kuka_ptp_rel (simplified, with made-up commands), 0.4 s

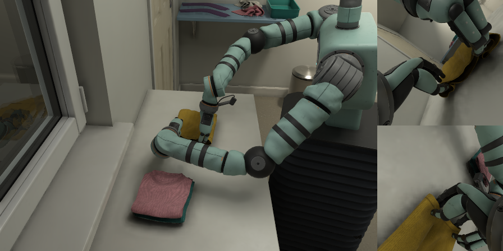R joints 94 -5 -85 55 99 -72 3, 438 197 832, 23 -39 -89, -6 91 -41, 16, tips 13 25 104, 18 54 105, 3 54 105. L joints 34 33 -6 68 134 -92 -64, 538 205 833, 20 -57 -80, -4 81 -59, 14, tips 12 -26 104, 18 -54 106, 4 -52 105. Torso joints 230. Base. Camera 200 1105 1542, 25 -78 -58, -95 -32 1

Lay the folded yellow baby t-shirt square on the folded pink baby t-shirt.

R: PTP_REL {A1 -0.19, A2 0.32, A3 0.18, A4 0.42, A5 -0.23, A6 0.43, A7 -0.60}
R: GRIP(17.3)
R: SET_thumb({thumb_x -0.4, thumb_y 2.8, thumb_z 0.0})
R: SET_index({index_x -0.8, index_y -2.6, index_z -0.5})
L: GRIP(17.7)
L: SET_thumb({thumb_x 0.2, thumb_y -0.9, thumb_z 1.0})
L: SET_index({index_x -0.1, index_y 4.5, index_z 0.2})
L: SET_middle({middle_x -0.3, middle_y 2.9, middle_z 1.2})
